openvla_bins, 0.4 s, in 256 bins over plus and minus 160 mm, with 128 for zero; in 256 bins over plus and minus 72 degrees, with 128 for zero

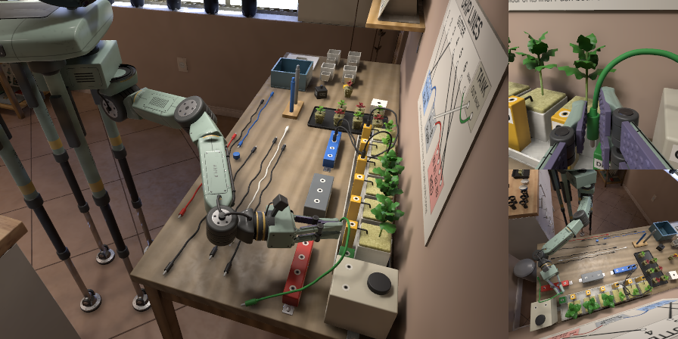R 174 128 788, 99 2 10, 6 61 -79, 11. Base. Camera 724, -1 -78 -63

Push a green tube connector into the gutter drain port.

145 140 116 129 130 126 0 128 128 128
